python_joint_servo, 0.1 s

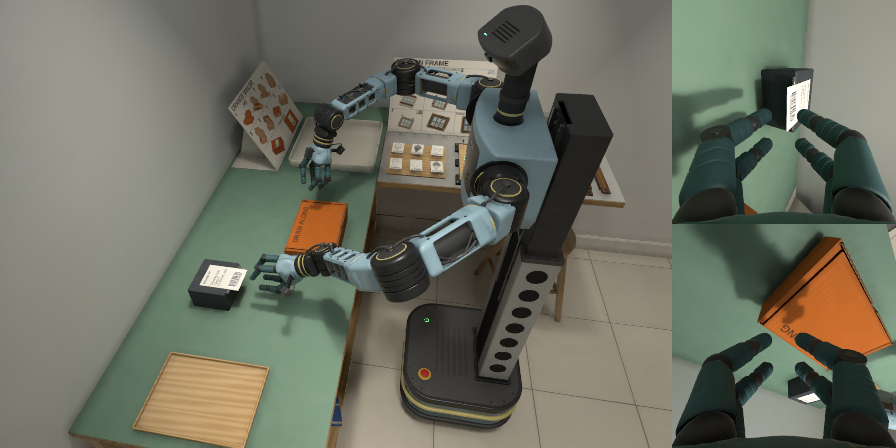R joints 88 36 -95 88 86 -64 -83, 572 -96 160, 24 24 -94, -72 70 0, 24, tips 19 -20 131, 19 20 131, -19 20 131, -19 -20 131. L joints 88 49 -124 97 -2 -42 -68, 642 258 101, 88 -1 -48, 48 -1 88, 25, tips 19 21 131, 19 -21 131, -19 -21 131, -19 21 131. Torso joints 703. Base. Camera 271 984 1027, 15 -71 -68, -98 -18 -3
right.servo_j([1.540, 0.621, -1.657, 1.532, 1.505, -1.117, -1.443])
right.gripper.move(0.024)
right.move_thumb(0.019, -0.020, 0.131)
right.move_index(0.019, 0.020, 0.131)
right.move_middle(-0.019, 0.020, 0.131)
right.move_ring(-0.019, -0.020, 0.131)
left.servo_j([1.532, 0.859, -2.172, 1.684, -0.035, -0.735, -1.180])
left.gripper.move(0.025)
left.move_thumb(0.019, 0.021, 0.131)
left.move_index(0.019, -0.021, 0.131)
left.move_middle(-0.019, -0.021, 0.131)
left.move_ring(-0.019, 0.021, 0.131)
torso.move(0.703)
base.move(0.000, 0.000, 0.000)

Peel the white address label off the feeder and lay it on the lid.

right.servo_j([1.540, 0.620, -1.657, 1.530, 1.505, -1.118, -1.443])
right.move_ring(-0.019, -0.021, 0.131)
left.servo_j([1.527, 0.846, -2.170, 1.662, -0.031, -0.726, -1.179])
left.move_thumb(0.019, 0.020, 0.131)
left.move_index(0.019, -0.020, 0.131)
